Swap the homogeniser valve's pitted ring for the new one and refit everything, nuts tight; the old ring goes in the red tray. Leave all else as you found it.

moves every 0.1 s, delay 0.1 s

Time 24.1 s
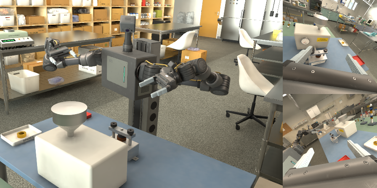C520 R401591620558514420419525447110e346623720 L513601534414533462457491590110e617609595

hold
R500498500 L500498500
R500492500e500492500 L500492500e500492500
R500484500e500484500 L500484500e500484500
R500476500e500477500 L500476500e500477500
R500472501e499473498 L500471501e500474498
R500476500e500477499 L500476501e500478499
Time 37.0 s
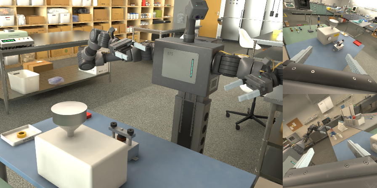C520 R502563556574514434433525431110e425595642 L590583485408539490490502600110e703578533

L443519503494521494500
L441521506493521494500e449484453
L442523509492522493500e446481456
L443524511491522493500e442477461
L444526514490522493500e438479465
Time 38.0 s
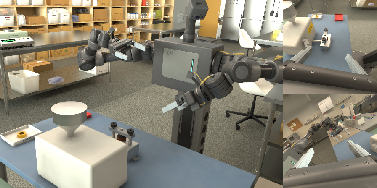C520 R501563556574514434433525431110e425595642 L536607495434565538564522573110e647560494

L464529517485522492500e429474501
L468527515485521492500e432477506
L471525512485521492500e434478511
L474523510484521492500e435479516
L477520508484521493500e439480520
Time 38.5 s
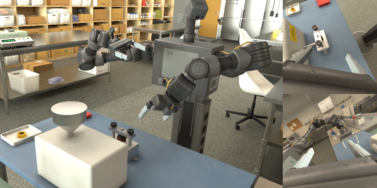C520 R501563556574514434433525430110e425595642 L520621502460582540589525538110e613548494

L479517506484520493500e442482524
L481515504485519493500e446485526
L482511502485518494500e450486529
L483508501486517494500
L485506500487516494500
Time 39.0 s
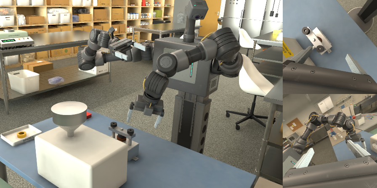C520 R501563556574514434433525430110e425595642 L510628504481594527598519500110e584540506

L486503499487516495500
L487502499488515495500
L487500499489513496500
L488499500490512496500
L490498499492510497500
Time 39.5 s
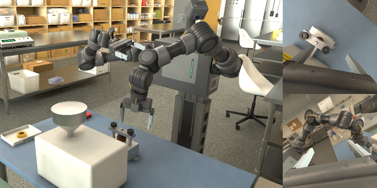C520 R501563556574514434433525430110e425595641 L503630504495599511596508473110e567536520

L492498500493508497500
L494498499494507498500
L495498500495505498500
L496498500497503499500
hold
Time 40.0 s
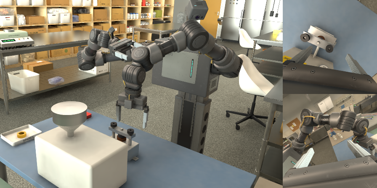C520 R501563556574514434433525430110e425595642 L499629504500600501592500461110e559536528

L499499499500501500500
L500500499
hold
hold
L501507500500500500460
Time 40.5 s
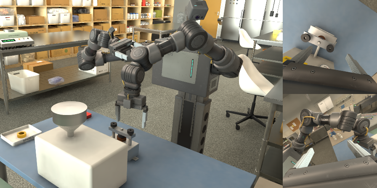C520 R501563556574514434433525430110e425595642 L499629504500600500591500459110e558536529

L501515499500500500460
L501520499500500500460
L501519499500500500460
L501517499500500500460
L501515500499500500470
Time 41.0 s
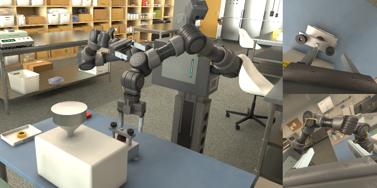C520 R501563556574514434433525430110e425595642 L499636503500600500591500459071e557539528

L500509500
hold
hold
L500500500500500500471
hold
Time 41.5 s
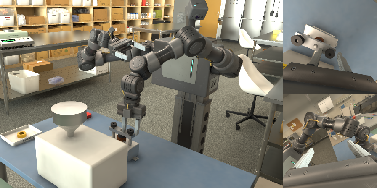C520 R501563556574514434433525430110e425595642 L499639503500600499591500459042e556542527

hold
L501500500
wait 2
L501500500500477500500
L500500500500455500500
L500500500500442501500e504516485
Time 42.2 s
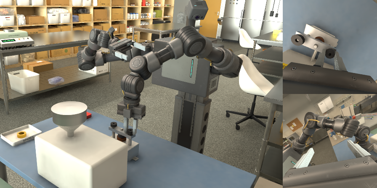C520 R501563556574514434433525430110e425595642 L499639503500600499595500468028e556542526

L500500500500441501500e504521483
L500500500501441501500
L500500500501441501500
L500500500500441501500
L499500500500441501500
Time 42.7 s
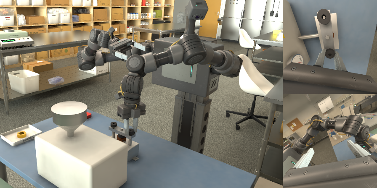C520 R501563556574514434433525430110e425595642 L499639503500600500579500562028e558550521

L499500500500440501500
L499500500500440501500e500509496
L499500500499440501500
L499500499499440501500e501502498
L499500499499441500500e500498501
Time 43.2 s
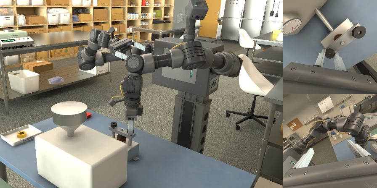C520 R502563556574514434433525430110e425595642 L499639503500600500489500599028e558556518

L499500499499441500500e500498501
L499500499499441500500e501499500
L499500499499440500500e501499500
L499500498499441500500e500499501
L500500498499441500500e499499501
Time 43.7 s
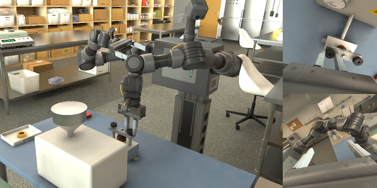C520 R502563556574514434433525430110e425595642 L499639504500600501410500544028e558555518

L500500498499441500500e499499501
L500500498499441500500e498500501
L500500498500441499500e500501501
L501500498500441499500e499499502
L501500498500440499500e500497502
